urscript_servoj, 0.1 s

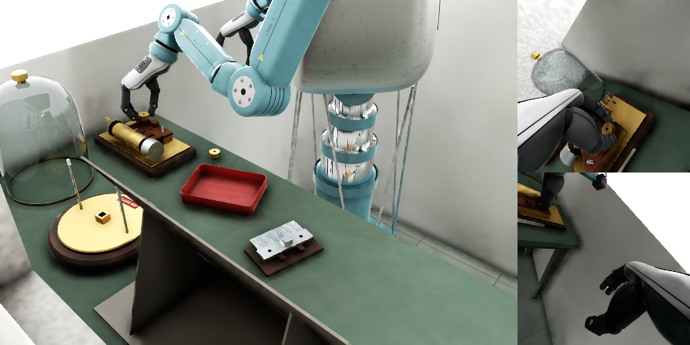R joints -2 13 -43 134 -22 -91 39, 323 -89 95, 0 0 -100, 100 0 0, 55, tips 15 12 124, 21 82 126, 4 82 125. L joints 23 14 -36 105 -16 -102 75, 468 195 70, 0 0 -100, -70 -72 0, 17, tips 15 -30 124, 24 -61 125, 7 -62 125. Torso joints 310. Base. Camera -24 1139 617, 19 -80 -57, -98 -22 -1
servoj([-0.0376, 0.2205, -0.7457, 2.3403, -0.3882, -1.5864, 0.6786]) # right
rq_move(110) # right
set_thumb([0.015, 0.012, 0.124]) # right
set_index([0.021, 0.082, 0.126]) # right
set_middle([0.004, 0.082, 0.125]) # right
servoj([0.4048, 0.2434, -0.6220, 1.8259, -0.2845, -1.7887, 1.3101]) # left
rq_move(210) # left
set_thumb([0.015, -0.030, 0.124]) # left
set_index([0.024, -0.061, 0.125]) # left
set_middle([0.007, -0.062, 0.125]) # left
set_torso([0.310])
set_base([0.000, 0.000, 0.0000])

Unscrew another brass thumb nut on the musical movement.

servoj([-0.0383, 0.2207, -0.7464, 2.3407, -0.3892, -1.5862, 0.6789]) # right
rq_move(108) # right
set_thumb([0.015, 0.011, 0.124]) # right
set_index([0.021, 0.083, 0.126]) # right
servoj([0.4036, 0.2450, -0.6200, 1.8316, -0.2824, -1.7910, 1.3073]) # left
rq_move(251) # left
set_thumb([0.016, -0.045, 0.120]) # left
set_index([0.022, -0.053, 0.123]) # left
set_middle([0.007, -0.055, 0.123]) # left
set_base([0.000, 0.000, 0.0001])
